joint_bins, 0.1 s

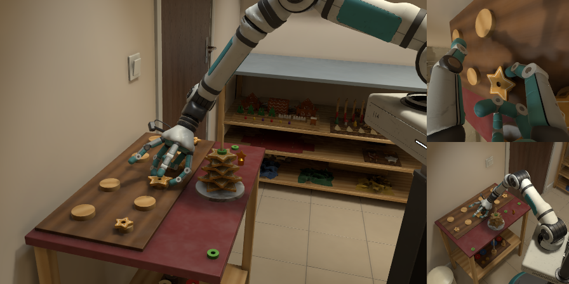R joints 35 64 82 -116 -46 -94, 669 -228 41, 48 45 -75, -85 0 -53, 84, tips 0 -93 146, 35 -12 146, -12 -17 93, -22 30 147, -86 -28 147. Torso joints 793. Base. Camera 684 790 566, -14 -91 -38, -99 14 4

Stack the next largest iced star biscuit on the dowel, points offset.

128 128 128 128 128 128 131 128 128 128 122 130 129 128 128 128 132 123 129 128 128 128 128 128 128 128
